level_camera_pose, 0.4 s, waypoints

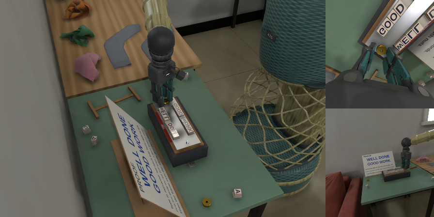R -17 737 806, 0 100 -1, -73 0 -68, 30. Camera 822, -2 70 71, 100 2 0
R496684452500600499427500432030

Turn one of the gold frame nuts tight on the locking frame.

R495684449499600499496499400030
